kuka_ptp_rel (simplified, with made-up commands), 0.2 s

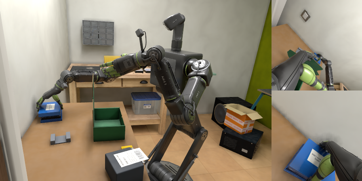R joints 63 23 -37 46 27 -62 25, 716 -321 53, 2 -1 -100, 97 -26 2, 96, tips 15 -17 120, 21 111 121, 4 110 124, -12 109 120, -28 103 103. L joints 56 21 -13 110 71 -85 99, 497 48 392, -7 -99 -14, -91 1 41, 96, tips 15 12 123, 21 -106 124, 4 -106 125, -13 -107 122, -28 -104 102. Torso joints 446. Base. Camera 928 815 547, -57 -76 -32, -81 58 5

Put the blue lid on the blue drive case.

R: PTP_REL {A1 -1.07, A2 -0.40, A3 -0.59, A4 0.36, A5 -1.60, A6 1.36, A7 1.36}
